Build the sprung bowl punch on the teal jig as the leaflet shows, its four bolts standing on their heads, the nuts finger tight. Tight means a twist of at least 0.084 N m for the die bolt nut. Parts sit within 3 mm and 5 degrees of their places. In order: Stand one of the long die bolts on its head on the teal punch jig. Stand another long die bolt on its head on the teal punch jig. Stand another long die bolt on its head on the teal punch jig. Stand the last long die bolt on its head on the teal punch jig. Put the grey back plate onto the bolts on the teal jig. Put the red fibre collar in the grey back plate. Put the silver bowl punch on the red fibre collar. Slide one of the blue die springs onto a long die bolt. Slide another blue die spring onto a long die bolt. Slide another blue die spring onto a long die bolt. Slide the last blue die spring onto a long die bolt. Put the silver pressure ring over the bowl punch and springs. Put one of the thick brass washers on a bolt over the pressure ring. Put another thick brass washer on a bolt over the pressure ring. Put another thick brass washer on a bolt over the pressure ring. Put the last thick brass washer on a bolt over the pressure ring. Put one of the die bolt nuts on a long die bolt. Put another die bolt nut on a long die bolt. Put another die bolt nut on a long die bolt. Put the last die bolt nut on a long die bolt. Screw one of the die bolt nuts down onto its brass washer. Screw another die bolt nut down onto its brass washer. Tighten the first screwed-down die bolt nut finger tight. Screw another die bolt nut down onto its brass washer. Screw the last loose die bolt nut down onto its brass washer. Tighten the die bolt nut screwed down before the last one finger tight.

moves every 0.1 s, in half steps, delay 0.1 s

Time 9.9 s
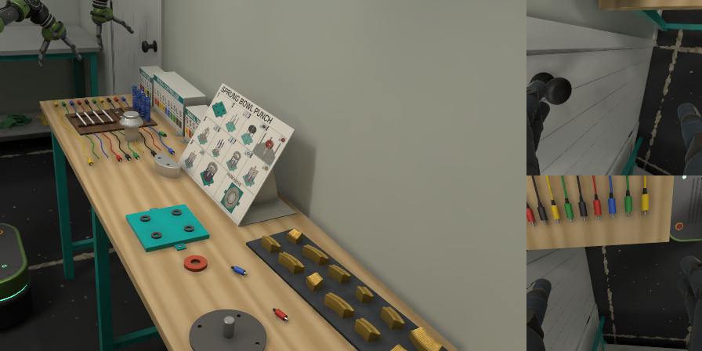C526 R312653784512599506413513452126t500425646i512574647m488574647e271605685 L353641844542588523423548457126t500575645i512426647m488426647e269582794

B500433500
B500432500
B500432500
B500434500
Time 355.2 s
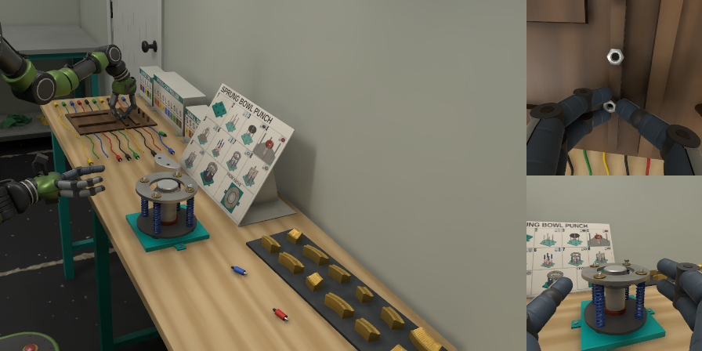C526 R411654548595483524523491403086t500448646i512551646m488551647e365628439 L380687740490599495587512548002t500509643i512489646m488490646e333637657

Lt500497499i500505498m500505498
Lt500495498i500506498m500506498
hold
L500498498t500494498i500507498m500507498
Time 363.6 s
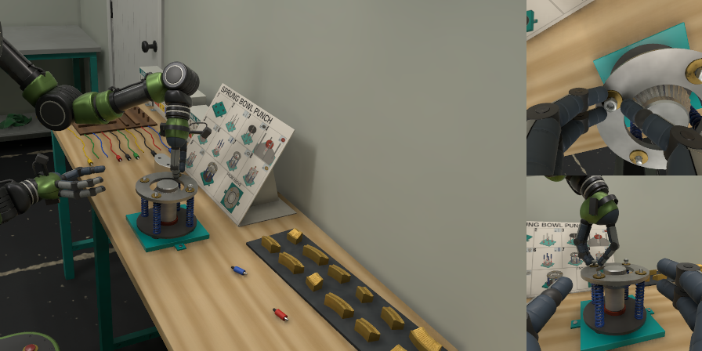C526 R411655548595483524523491403086t500448646i512551646m488551647e365628439 L456657572499599511502511401015t500516645i512484646m488485646e376629594

L496444525500492500500
L493444564500478500500
L485456604500466500500
L482468631500458500500
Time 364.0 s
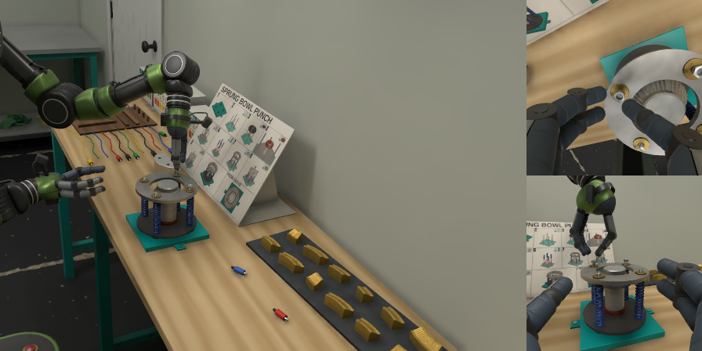C526 R411655548595483524523491403086t500448646i512551646m488551647e365628439 L456649577499599511509512401015t500516645i512484646m488484646e377628598

L477478640500456502500
L475484640500456502500
L473490639500458502500
L469494637500458502500
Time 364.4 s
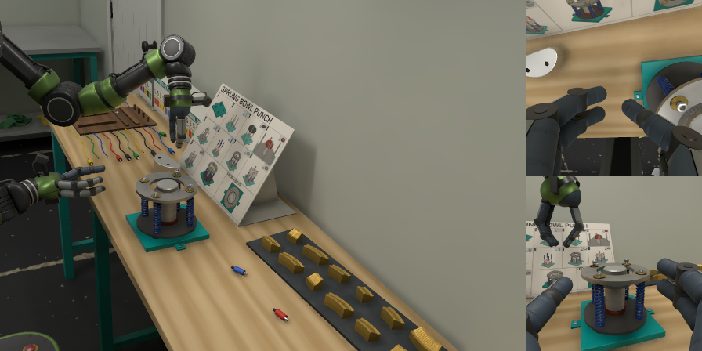C526 R411655548595483524523491403086t500448646i512551646m488551647e365628439 L453645601495599510533511406015t500516645i512484646m488484646e374631609

L465496638500458500500
L463498638500456500500
L459500637502458500500
L457502637502458502500
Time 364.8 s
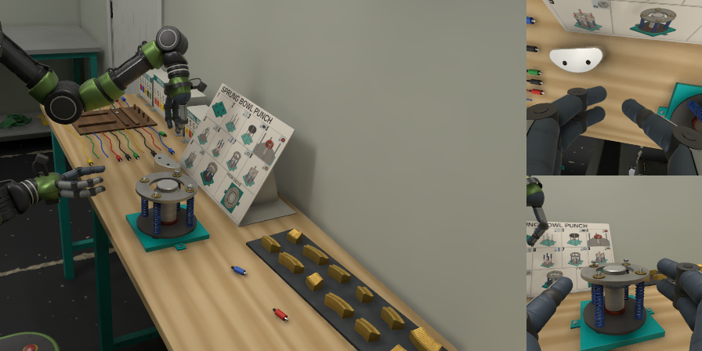C526 R411655548595483524523491403086t500448646i512551646m488551647e365628439 L447645624493599508556511418015t500516645i512484646m488484646e370634619

L454504636502458502500
L452508634500458502500
L450510632500458500500
L445512631500460500500
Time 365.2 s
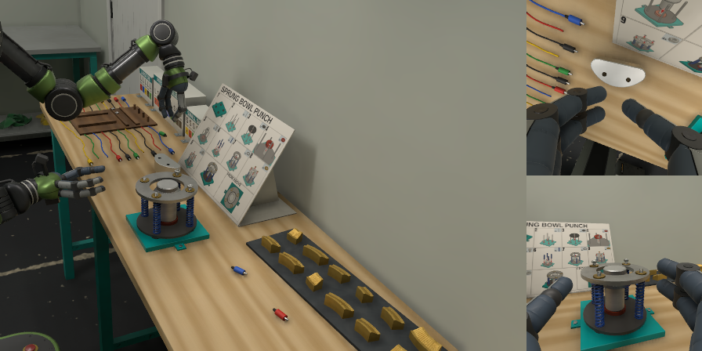C526 R411655548595483524523491403086t500448646i512551646m488551647e365628439 L440646647490599506574512434015t500516645i512484646m488484646e364635629

L443514630502460500500
L441516628502460500500
L439520626502460500500
L434522625502460500500
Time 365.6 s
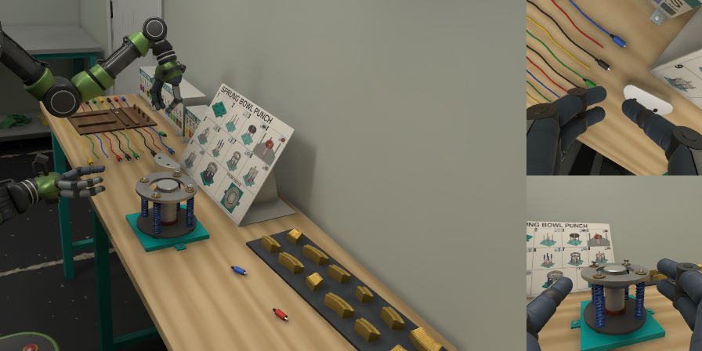C526 R411655548595483524523491403086t500448646i512551646m488551647e365628439 L431649669489599504588512454015t500516645i512484646m488484646e358636637

L432524625502460500500
L432524621500460500500
L429526620500460500500
L427528618502462500500
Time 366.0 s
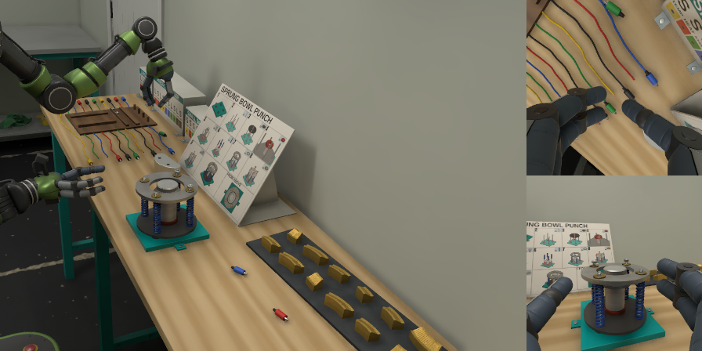C526 R411655548595483524523491403086t500448646i512551646m488551647e365628439 L420653691488599501596512476015t500516645i512484646m488484646e352637645

L425532616502462502500
L422534613502462500500
L420536611502462500500
L417538610502462500500
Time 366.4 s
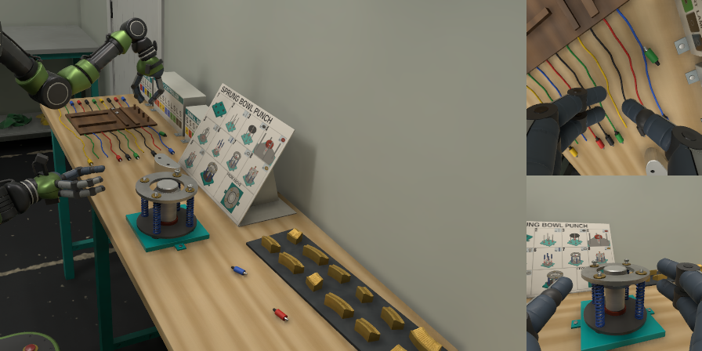C526 R411654548595483524523491403086t500448646i512551646m488551647e365628439 L407659711488599498599512498015t500516645i512484646m488484646e345636652

L417540608502462500500
L416542604502462500500
L414544602504462499500
L412546600504462499500
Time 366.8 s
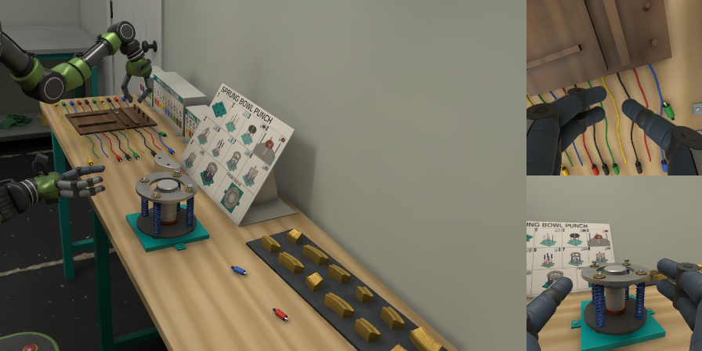C526 R411654548595483524523491403086t500448646i512551646m488551647e365628439 L393666729489599496597512521015t500516645i512484646m488484646e339634658

L411550595504462499500
L414554588502464500500
L427554571502470500500
L448550550502480500500
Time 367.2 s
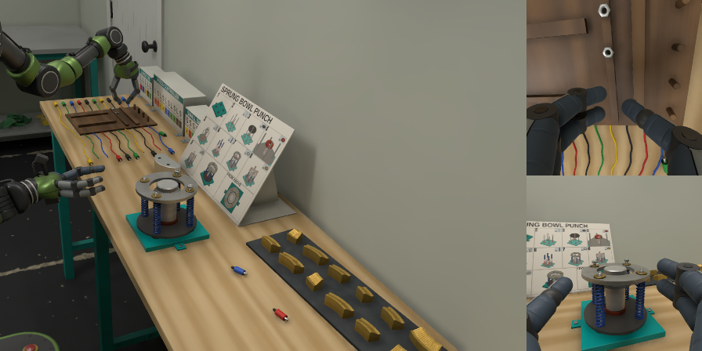C526 R411654548595483524523491403086t500448646i512551646m488551647e365628439 L379675746490599494590512542015t500516645i512484646m488484646e334632664

L470538525
L488520510502496500500
hold
hold
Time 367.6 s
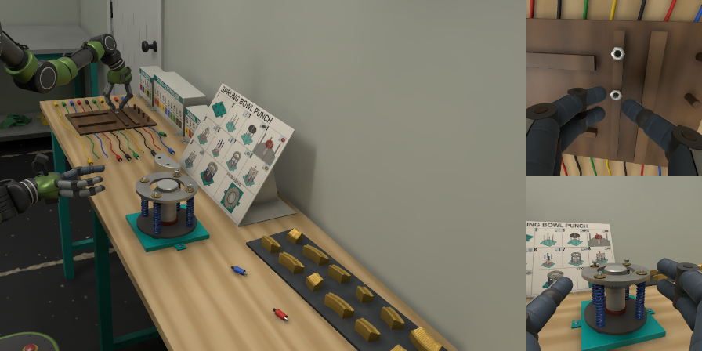C526 R411654549595483524523491403086t500448646i512551646m488551647e365628439 L374681751490599494587511548015t500516645i512484646m488484646e332631665

hold
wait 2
L499498496
L501498496
hold
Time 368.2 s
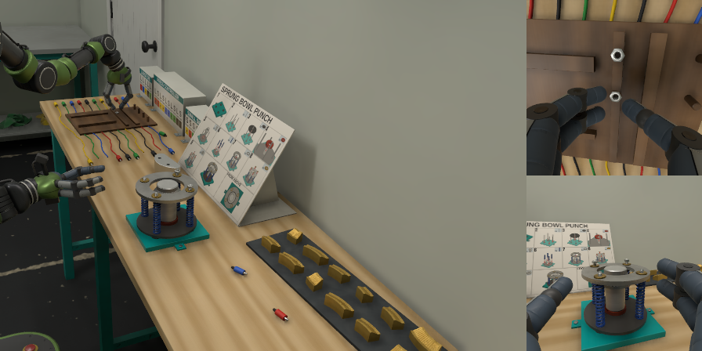C526 R411654549595483524523491403086t500448646i512551646m488551647e365628439 L374681751490599494587511548015t500516645i512484646m488484646e332631665

hold
hold
L498512498
L498526498500500502500
L495534497
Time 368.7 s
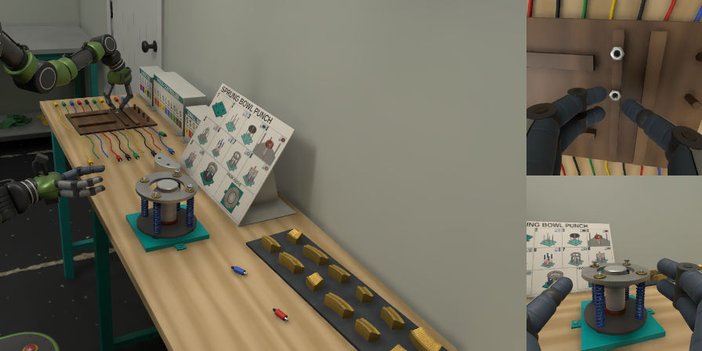C526 R411654548595483524523491403086t500448646i512551646m488551647e365628439 L374682751490599495587511548015t500516645i512484646m488484646e332631665

L498530498
L498518498
hold
hold
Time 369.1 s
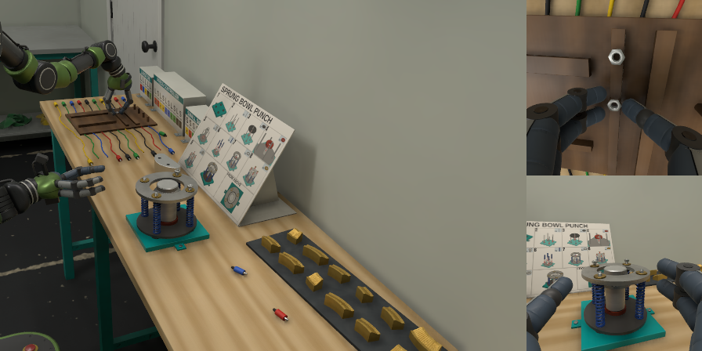C526 R411654549595483524523491403086t500448646i512551646m488551647e365628439 L374687751489599494587512548015t500516645i512484646m488484646e332632665

hold
hold
Lt500496500i500505500m500504500
hold
Lm500504500
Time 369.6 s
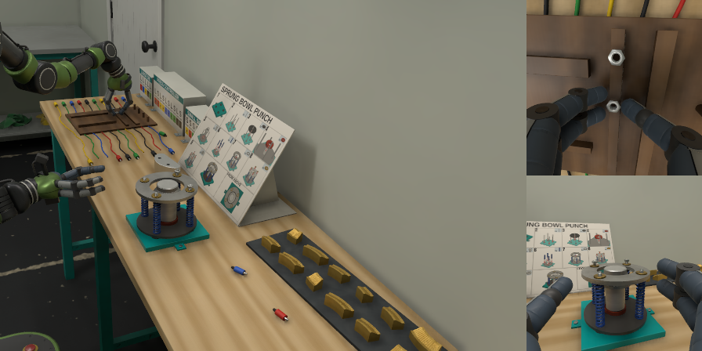C526 R411654548595483524523491403086t500448646i512551646m488551647e365628439 L374687751490599495587512548010t500514645i512487647m488486646e332632665

Lt500496500i500505500m500504500
Lt500501500i500505500m500504500
Li500500499m500505500
Lt500497499i500502499m500501500
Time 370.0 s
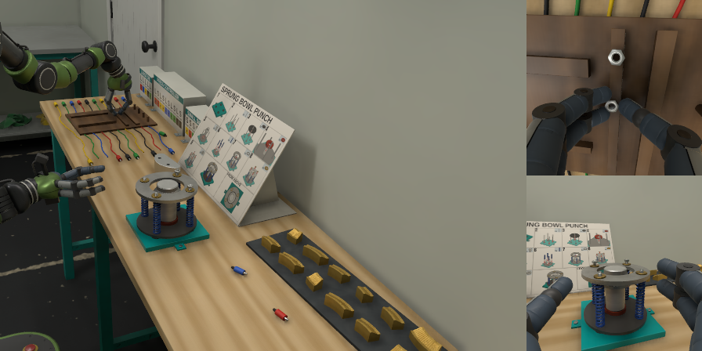C526 R411654548595483524523491403086t500448646i512551646m488551647e365628439 L374687750490599495587512548008t500514645i512489647m488490647e332632665

L500500498t500492497i500505497m500503498
Lt500488495i500508497m500505497
Lt500492497i500507498
Lt500498499i500503499m500502499
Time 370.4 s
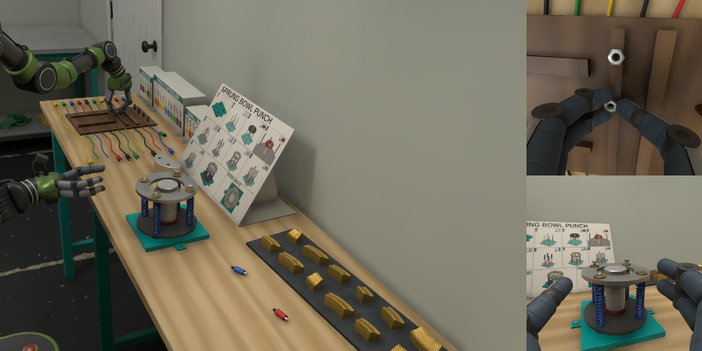C526 R411654548595483524523491403086t500448646i512551646m488551647e365628439 L374687750490599495587512548002t500509644i512490646m488490646e332632665

Lt500498500i500504499m500503499
Lt500497499
hold
Lt500494498i500505498m500505498
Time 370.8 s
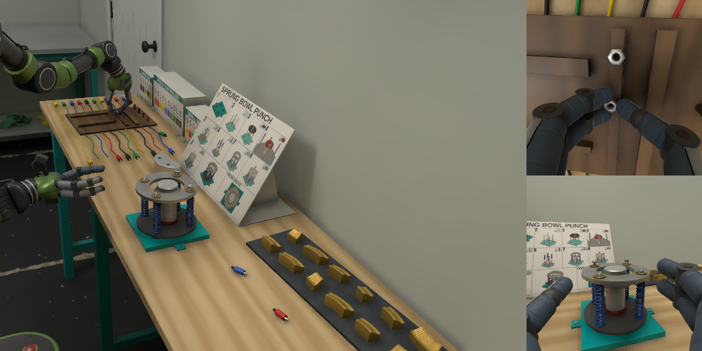C526 R411654548595483524523491403086t500448646i512551646m488551647e365628439 L374687750490599495587512548003t500510644i512491646m488490646e332632665

hold
L498496498t500493497i500507497m500506497
L500476498
L501452492
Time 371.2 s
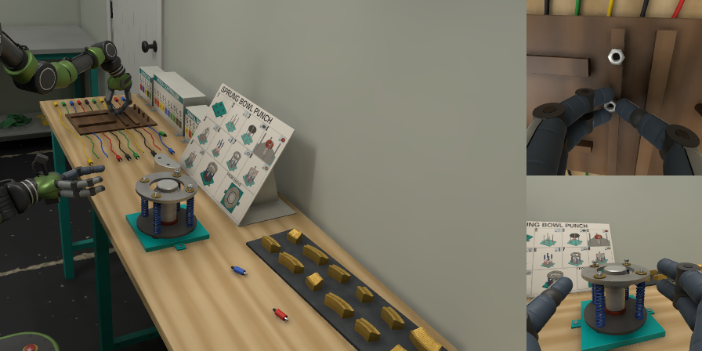C526 R411655548595483524523491403086t500448646i512551646m488551647e365628439 L374686750490599494587512548001t500509644i512491646m488491645e332632665

L510432466500504500500
L523424431500510500500
L534428401500516500500
L539432386500518500500
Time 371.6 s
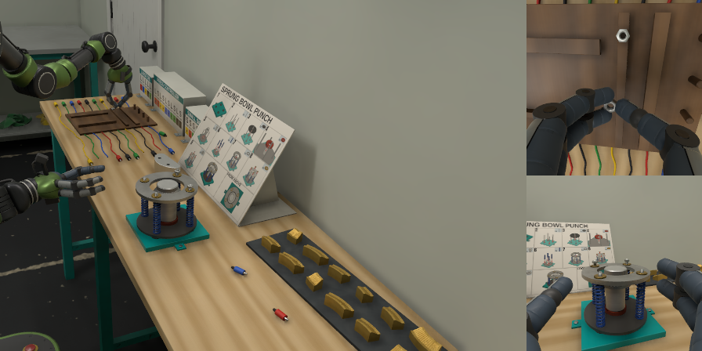C526 R411654549595483524523491403086t500448646i512551646m488551647e365628439 L377675742490599496589511544001t500509644i512491646m488491645e333636659

L542440377500520500500
L541444375498520500500
L543448373498520500500
L543450373498520500500
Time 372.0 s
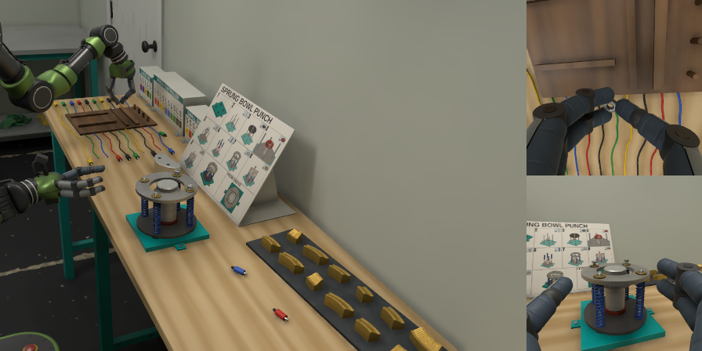C526 R411654548595483524523491403086t500448646i512551646m488551647e365628439 L384665721489599497594511533001t500509644i512491646m488491645e334643649

L543454373498520500500
L543456373498520500500
L545458373498520500500
L545458371498520500500
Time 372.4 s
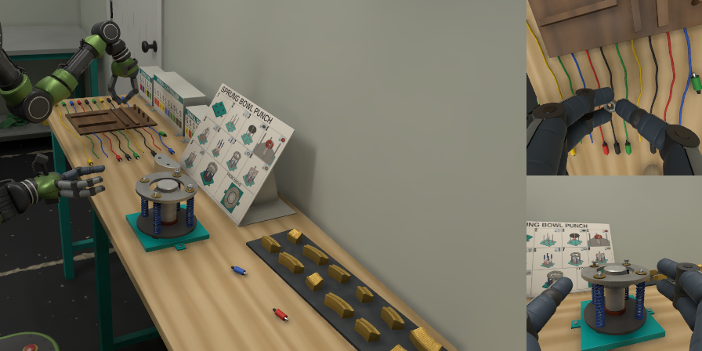C526 R411654548595483524523491403086t500448646i512551646m488551647e365628439 L391658700489599498597511522001t500509644i512491646m488491645e336647640

L545462371498520500500
L545464371498520500500
L545466371498520500500
L545468371498520498500
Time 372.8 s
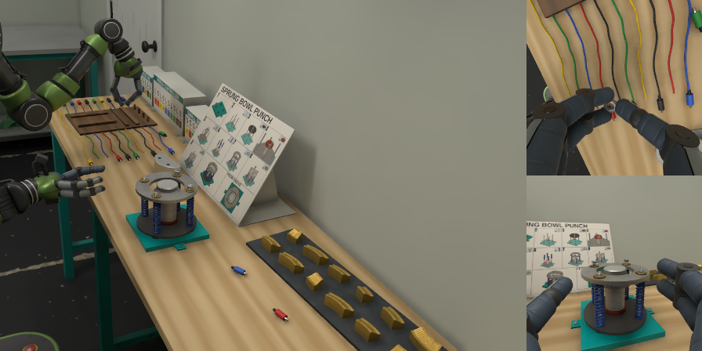C526 R411655548595483524523491403086t500448646i512551646m488551647e365628439 L399651678488599500599512511001t500509644i512491646m488491645e339649632

L543470371498520498500
L542474369498522500500
L542476369498522500500
L544478369498522500500
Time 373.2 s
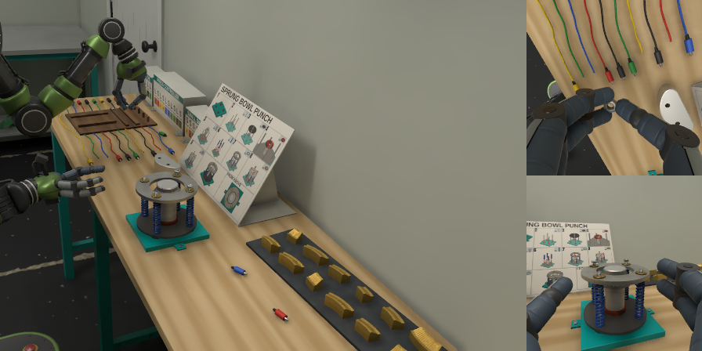C526 R411655548595483524523491403086t500448646i512551646m488551647e365628439 L407647655488599501599512498001t500509644i512491646m488491645e343649624

L545478371500520498500
L545480371500520500500
L544484369498520498500
L542486369498520500500
